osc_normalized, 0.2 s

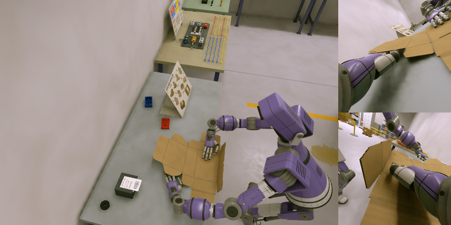R 480 -72 744, -22 18 -96, -7 98 20, 46, tips 56 91 68, 26 145 95, 3 159 95, -19 151 89. L 617 309 755, 29 -34 -89, -59 67 -45, 45, tips 56 -91 68, 34 -147 92, 4 -155 101, -18 -145 97. Base. Camera 327 1020 2202, 30 -64 -71, -90 -44 2

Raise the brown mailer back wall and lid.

[0.000, 0.000, 0.000, 0.000, 0.000, 0.000, 0.34, -0.012, -0.007, -0.005, 0.015, 0.014, -0.023, 0.011, -0.003, 0.003, 0.012, 0.008, -0.003, -0.048, 0.015, 0.074, 0.112, 0.096, -0.023, 0.02, -0.012, 0.000, -0.002, -0.062, -0.015, -0.012, 0.000, 0.000, 0.000, 0.000, 0.000, 0.000, 0.000, 0.000, 0.000]
